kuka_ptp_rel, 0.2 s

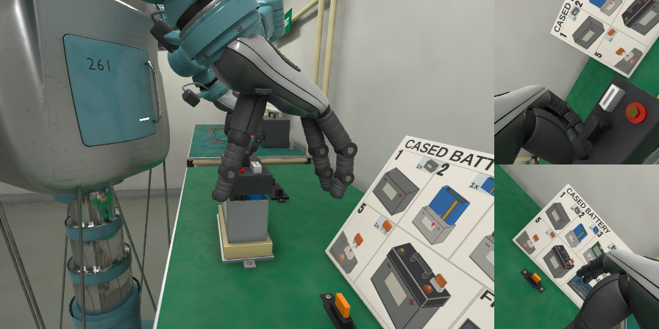R joints 85 53 -90 108 -113 51 -152, 507 -180 254, 0 0 -100, 83 56 0, 96, tips 15 -12 123, 21 106 124, 4 106 125. L joints 100 10 -116 121 70 -106 135, 353 115 219, -14 28 -95, -88 -48 -2, 10, tips 16 -34 124, 21 -59 125, 5 -59 125. Torso joints 387. Base. Camera 561 -426 345, -33 90 -27, 94 35 2

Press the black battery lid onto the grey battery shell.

R: PTP_REL {A1 0.17, A2 0.10, A3 0.08, A4 0.30, A5 -0.01, A6 0.21, A7 0.17}
L: PTP_REL {A1 0.05, A2 -0.24, A3 -0.64, A4 0.06, A5 -0.12, A6 0.47, A7 0.50}
L: GRIP(0.0)
SET_torso({t1 -1.1})
